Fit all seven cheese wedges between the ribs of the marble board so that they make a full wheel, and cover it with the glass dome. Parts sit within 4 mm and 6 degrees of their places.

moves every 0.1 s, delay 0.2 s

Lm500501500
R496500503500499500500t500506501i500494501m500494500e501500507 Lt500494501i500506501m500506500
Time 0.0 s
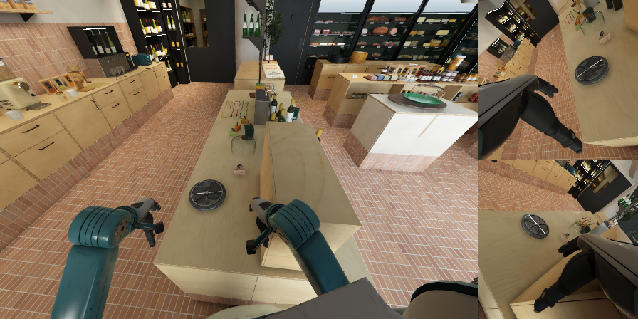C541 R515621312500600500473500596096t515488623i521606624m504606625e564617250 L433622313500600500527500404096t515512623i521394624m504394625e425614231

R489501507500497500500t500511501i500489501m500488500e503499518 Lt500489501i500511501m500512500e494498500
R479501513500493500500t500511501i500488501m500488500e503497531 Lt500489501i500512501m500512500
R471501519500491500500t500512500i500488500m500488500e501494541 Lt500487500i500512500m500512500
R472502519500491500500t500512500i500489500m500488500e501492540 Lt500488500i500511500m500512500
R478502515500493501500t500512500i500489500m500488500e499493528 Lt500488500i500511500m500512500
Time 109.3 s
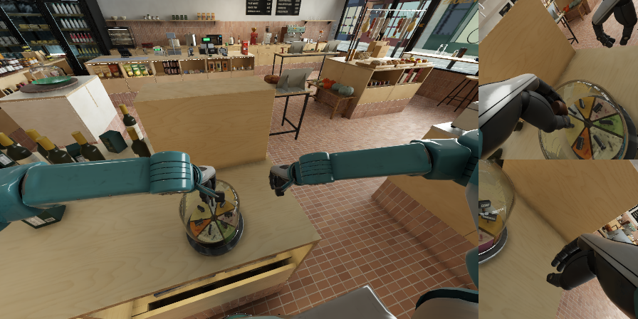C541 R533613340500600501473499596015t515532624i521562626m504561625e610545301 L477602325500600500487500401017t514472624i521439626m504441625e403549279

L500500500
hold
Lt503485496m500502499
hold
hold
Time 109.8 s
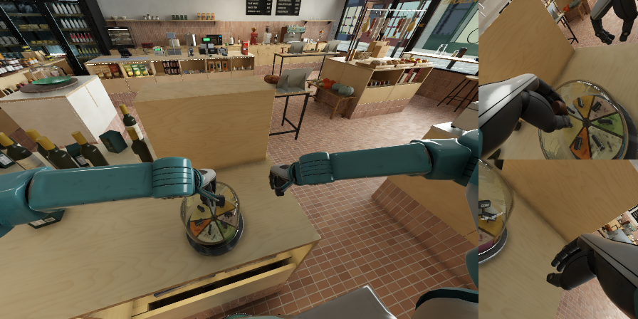C541 R533613340500600501473499596015t515532624i521562626m504561625e610545301 L477604325500600500487500401017t514472624i521439626m504441625e403550279

L500505501499500498500e499501499
L500513502499500497500e498506498
L499519502499500498500e497511497
L499521501e500513498
L500518500e502511499
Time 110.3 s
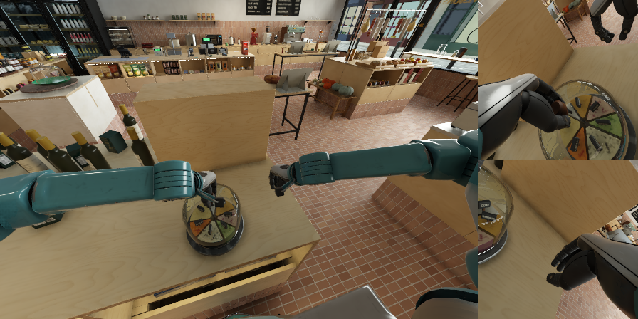C541 R533613340500600501473499596015t515532624i521562626m504561625e610545301 L477609325503600498487499401017t515472624i521439626m504441625e403552278

L501514499e501508499
L500510499e500506499
L500509500t502489497i499508497e500505499
L500506500t501496499i500503499m500501500e501502500
Lt500501500i500499500m500499500
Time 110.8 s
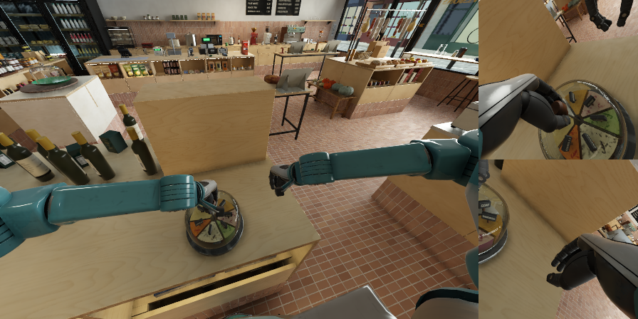C541 R533613340500600501473499596015t515532624i521562626m504561625e610545301 L477617325503600498487499401017t515472624i521439626m504441625e403557278

Lt500501500m500498500
Lt500502500i500498500m500497500
Lt500502500i500498500m500497500
Lt500505500i500493500m500493500
Lt500510500i500486499m500488500
Lt500510500i500486499m500487500
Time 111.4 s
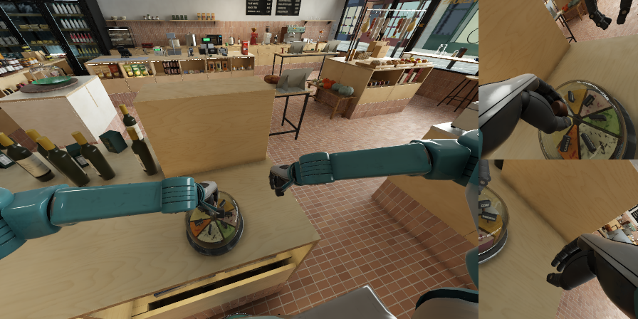C541 R533613340500600501473499596015t515532624i521562626m504561625e610546302 L477618325503600498487499401025t515476625i521435626m504436625e404557278

Lt500505500i500491500
Li500497500
hold
L500497500i500501500m500499500
L500489500
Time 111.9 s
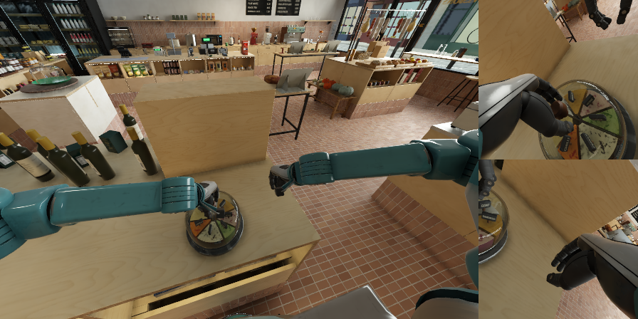C541 R533613340500600501473499596015t515532624i521562626m504561625e610546302 L477618325503600498487499401046t515484625i521422625m504423625e403557278

L498478500
L494466498
L485463494
L470470489e471480482
L456482484e460486470
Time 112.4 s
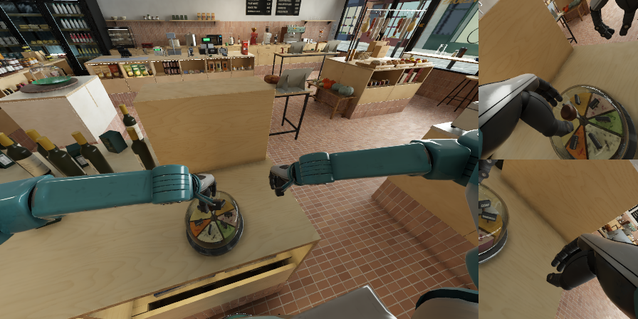C541 R533613340500600501473499596015t515532624i521562626m504561625e609545301 L474605324503600499487499401046t515484625i521423625m504423625e400551277

L449493481e456492461
L449498480e459495457
L451500481e465496456
L458500484e473497460
L468500488e481498468
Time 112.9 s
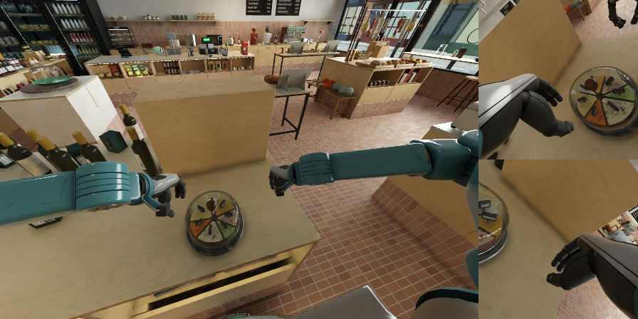C541 R533613340500600501473499596015t515532624i521562626m504561625e610546301 L449600315503600499487499401046t515484625i521423625m504423625e379546257

L480500493e488498479
L491501497
hold
hold
hold
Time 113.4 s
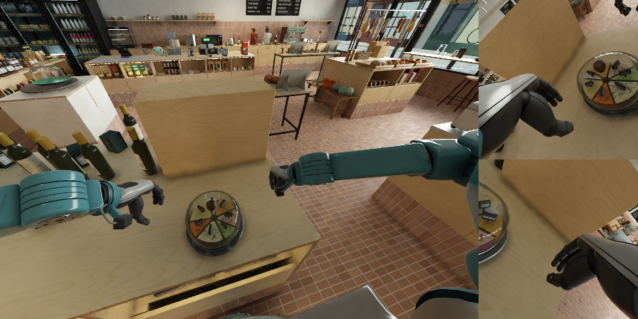C541 R533613340500600501473499596015t515532624i521562626m504561625e610546301 L440600311503600498487499401046t515484625i521423625m504423625e373545247

hold
hold
hold
hold
hold
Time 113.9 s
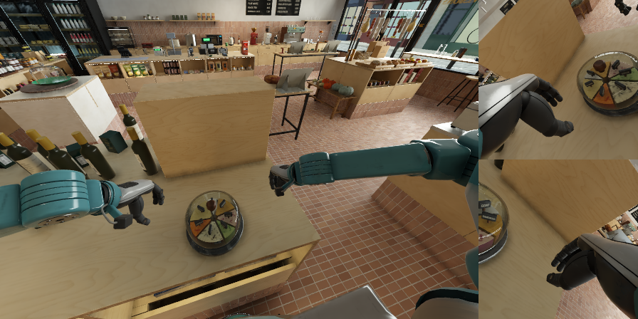C541 R533613340500600501473499596015t515532624i521562626m504561625e610546301 L440600311503600498487499401046t515484625i521423625m504423625e374545247

hold
hold
hold
hold
hold
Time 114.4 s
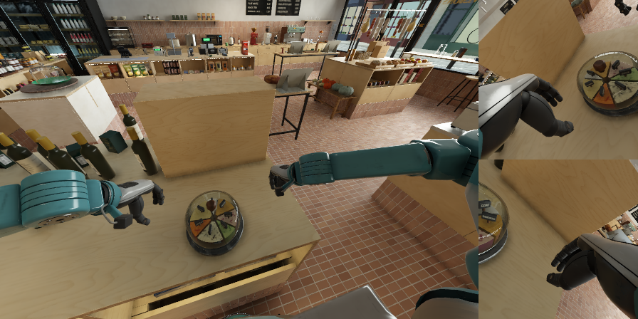C541 R533613340500600501473499596015t515532624i521562626m504561625e610546301 L440600311503600498487499401046t515484625i521423625m504423625e374545247

done
